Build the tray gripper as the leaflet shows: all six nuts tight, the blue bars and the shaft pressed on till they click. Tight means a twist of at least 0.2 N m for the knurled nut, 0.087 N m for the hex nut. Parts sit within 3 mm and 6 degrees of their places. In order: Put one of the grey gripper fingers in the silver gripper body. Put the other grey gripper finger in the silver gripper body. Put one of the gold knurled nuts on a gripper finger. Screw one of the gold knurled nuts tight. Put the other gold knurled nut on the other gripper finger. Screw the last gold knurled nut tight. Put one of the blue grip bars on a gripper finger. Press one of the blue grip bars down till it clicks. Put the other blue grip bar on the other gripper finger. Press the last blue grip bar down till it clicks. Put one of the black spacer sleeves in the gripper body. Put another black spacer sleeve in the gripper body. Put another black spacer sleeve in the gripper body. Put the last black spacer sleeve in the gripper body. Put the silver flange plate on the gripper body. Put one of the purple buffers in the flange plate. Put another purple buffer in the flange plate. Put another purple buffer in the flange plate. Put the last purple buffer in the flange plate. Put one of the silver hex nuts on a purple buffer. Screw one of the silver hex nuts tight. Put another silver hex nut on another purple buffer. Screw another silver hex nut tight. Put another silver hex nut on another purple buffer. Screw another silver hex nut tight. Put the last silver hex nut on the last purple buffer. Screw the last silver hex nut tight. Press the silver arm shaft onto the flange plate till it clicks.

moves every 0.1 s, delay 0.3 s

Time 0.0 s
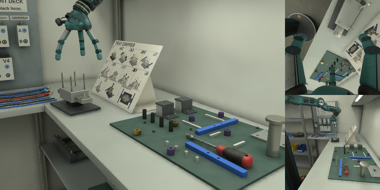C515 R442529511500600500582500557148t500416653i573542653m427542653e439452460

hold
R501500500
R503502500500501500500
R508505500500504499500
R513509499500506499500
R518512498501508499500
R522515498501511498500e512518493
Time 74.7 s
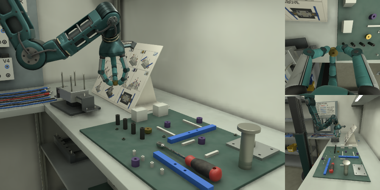C515 R473550499509600503509502400020t500484652i517510652m484509651e412524471

R463492542502483498500m512494495
R464495543502482500500m512495495
R464497543501482501500m512495495
R464499543500482501500m512495494
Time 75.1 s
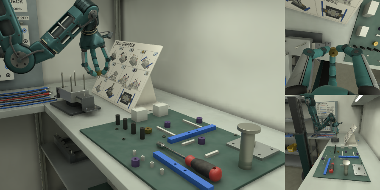C515 R456544514517598510530504405020t500484652i517510652m484509651e402527473

R462500542499482501500m512495494
R460501539499482502500i486491492m512495494
R458502537499482502500m512495494
R457504534497482503500m512495495
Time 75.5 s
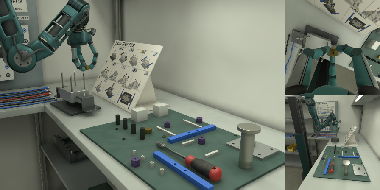C515 R441542533514598514553505416020t500484652i517510652m484509652e400527479

R458507531494483504500m512495495
R466517524490487505500m512495495
R477525517488491505500m513495494
R489528509492496504500m513495494
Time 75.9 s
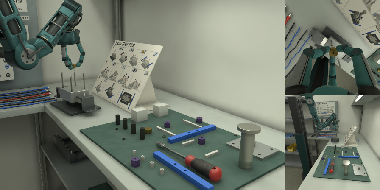C515 R424543548508599514573503432020t500484652i517510652m484509652e399526486

R497524503497498502500m513495494
R500515500m513495494
R500505499m513495494
Rm513495494
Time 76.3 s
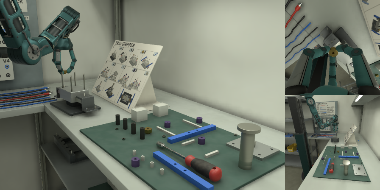C515 R413552556501600500582499443020t500484652i517510652m484509652e398524493

Rm513495494
R500501500m513496494
R499505500m513496494
R499510500t501509496m513496494
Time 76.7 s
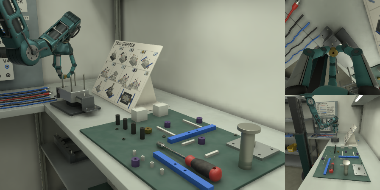C515 R413556555500600500582500443020t500484652i517510652m484509652e397524492

R498513501t501509496m513496494
R499514501t501509496m513496494
R499511501t501509496m513496494
R500508500t501509496m513496494
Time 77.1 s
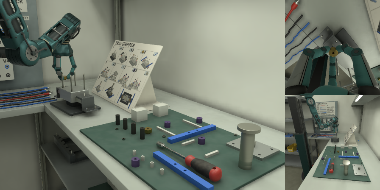C515 R413558556500600500582500443020t500484652i517510652m484509652e397524492

R500506500t501509496m513496494
R500505499t501509496m513496494
R500503500t501509496m513496494
Rt501509496m513496495
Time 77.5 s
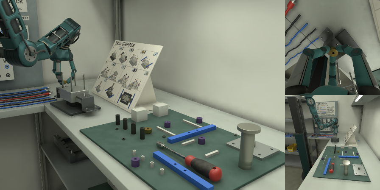C515 R412563556500600500582500443020t500484652i517510652m484509652e396525490

Rt501509496m513496495
Rt501509496m513496495
R500500500t501509496i486491492m513496494
R500502500t501509496i486491492m513496494
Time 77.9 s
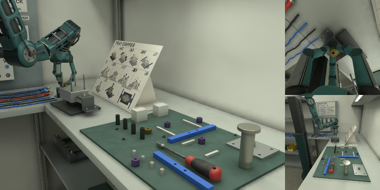C515 R412565556500600500582500443020t500484652i517510652m484509652e396525490

R500504500500501501500t501509496i486491492m513496494
R500503500500508501500t501509496i486491492m513496494
R500501501500515500500t501509496i486491492m513496494
R500500501500519500500t501509496i486491492m513496494
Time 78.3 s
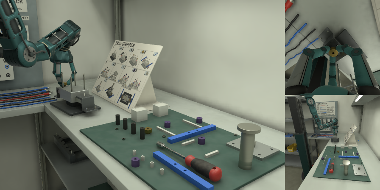C515 R412565556500600500582500443020t500484652i517510652m484509652e396525490

R500500501500518500500t501509496i486491492m513496494
R500500500500512500500t501509496m513496494
Rt501509496i486491492m513497494
Rt501509496i486491492m513497494
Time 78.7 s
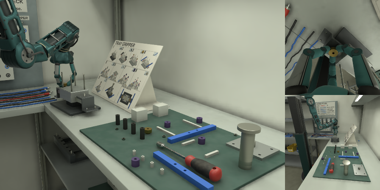C515 R412566556500600500571500430020t500484652i517510652m484509652e395526488

Rt501509496i486491492m513497494
Rt501507497i489493495m510497496
Rt500502499i496498498m503499499
Rt500499500i501500500m499500500
Rt500499500m499501500
Rt500498500i501501500m498501500
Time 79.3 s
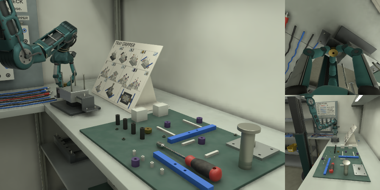C515 R412566556500600500563500423022t500483652i518510652m483510652e394526486

Rt500498500i502501500m498501500
Rt500493500i505503500m495503500
Rt500488500i510506500m491505500
Rt500483500i513508500m487508500
Rt500486500
Ri506503500
hold
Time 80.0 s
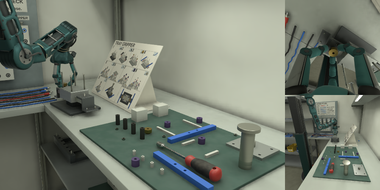C515 R412566556500600500563500423035t500475652i523513652m478513652e394526486

hold
hold
hold
Rm499500500
hold
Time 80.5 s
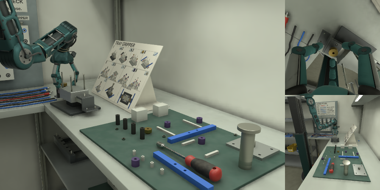C515 R412566556500600500563500423060t500462652i533519652m467519652e394526486

R499499500
R497499499
R497499499
R497499499
R497499499
R497499499500501500500
R498499499
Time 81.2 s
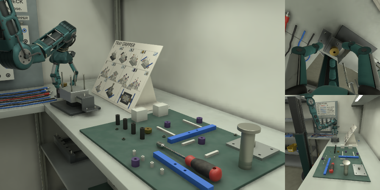C515 R411565556500600500563500423060t500462652i533519652m467519652e393526486

hold
R500500500
hold
R499500500
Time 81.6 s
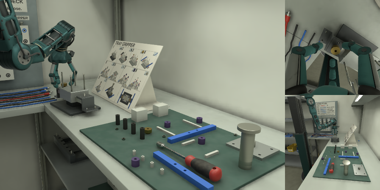C515 R410565555500600500563500422060t500462652i533519652m467519652e393527485

R494500499
R489500498
R490500495
R494500491
R495500490
R494500490i495497499
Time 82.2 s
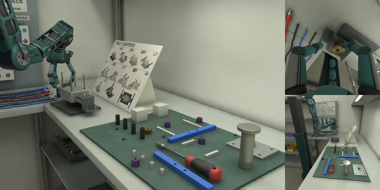C515 R408565555500600500563500422060t500462652i533519652m467519652e392527484

R492500492i494496499
R491501494i492496499
R488500497i491495498
R486500499i490494498
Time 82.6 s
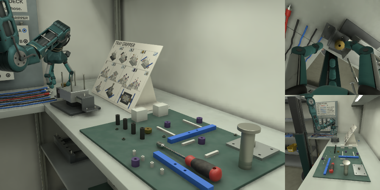C515 R406565552500600500563500422064t500462652i538522653m467519652e390528481

R484500502
R485500506i492495498
R488500510i495497499
R493501511i501500500
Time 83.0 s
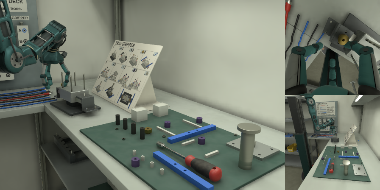C515 R402565549500600500562500422062t500462652i535520652m467519652e388528478

R498500512i504503501
R502500511i505503501
R506500510i504502501
R509500509
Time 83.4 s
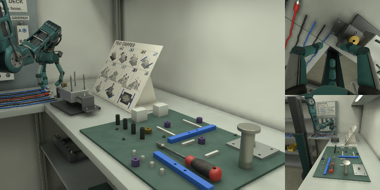C515 R397565553500600500563500422056t500462652i528516651m467519652e388528480

R512500507i504502501
R514501504i506503502
R514501501i507504502
R512502498i508505502
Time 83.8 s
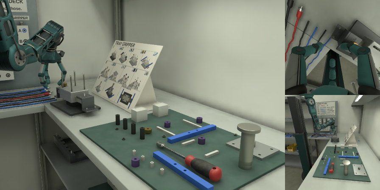C515 R399565557500600500563500422057t500462652i529517651m467519652e389527484

R511501495i508505502
R509501492i508504501
R507501489
R505500488
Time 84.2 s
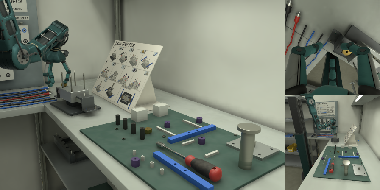C515 R403565559500600500563500422058t500462652i531518652m467519652e391527486

R502500488i499499500
R500500490i498499500
R497500491i496498500
R495500492i495497499
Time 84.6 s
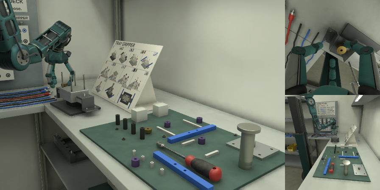C515 R406565555500600500563500422064t500462652i539522653m467519652e391527484

R493501493i494497499
R492500495i493496499
R489500497i491495498
R486500499i490494498
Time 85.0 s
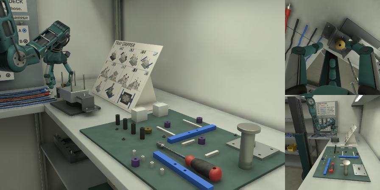C515 R406565551500600500563500422065t500462652i539522654m467519652e390528481

R484500502i489494498
R485500507i490494498
R488500510i495497499
R492500511i499500500
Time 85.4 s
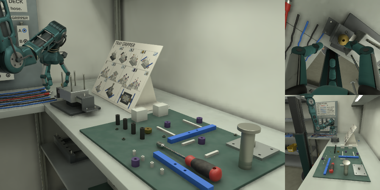C515 R402565549500600500562500422063t500462652i537522653m467519652e388528478

R498500512i504502501
R502500512
R506500511i504502501
R510500509i504502501
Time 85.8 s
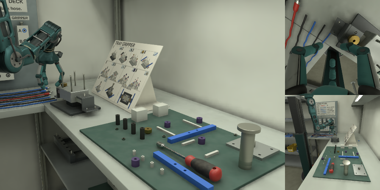C515 R397565553500600500563500422057t500462652i528516651m467519652e388528480

R513501506i505503501
R514501504
R514501501i507504501
R512501498i508505501
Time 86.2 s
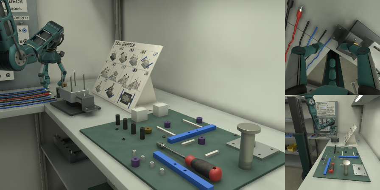C515 R399565557500600500563500422057t500462652i529517652m467519652e389527484

R510501495i508505501
R508500492i507504501
R507500489i505503501
R506500489i502501501
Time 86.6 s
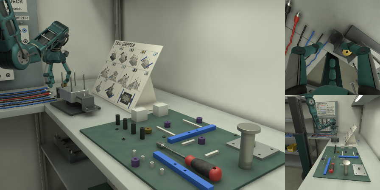C515 R404565559500600500563500422059t500462652i531518652m467519652e391527486

R509500494i499499500
R513500499i496498500
R511501502i495497499
hold
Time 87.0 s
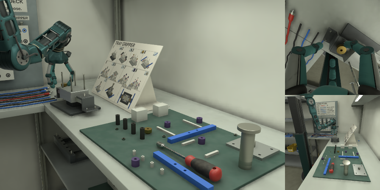C515 R407565555500600500563500422065t500462652i539522653m467519652e391527484

hold
hold
hold
hold
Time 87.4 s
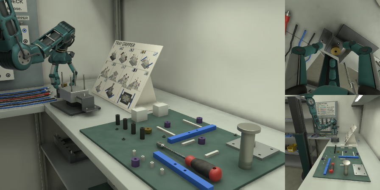C515 R410566555499600500563500422061t500462652i534520653m467519652e393527485

R494499499
R488499497500501500500
R489499494
R493500491
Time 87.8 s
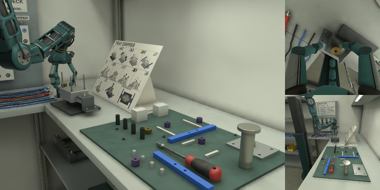C515 R410566555500600500563500422061t500462652i534519652m467519652e393527485

R494500490i496498500
R494501490
R493501492i493496499
R491500494i491495498
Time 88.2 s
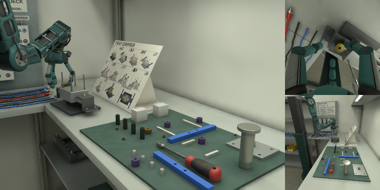C515 R407565553500600500562500422064t500462652i538522653m467519652e391527482

R488500497i490494498
R486500499i489494498
R484500503i489494498
R485500506i492496498
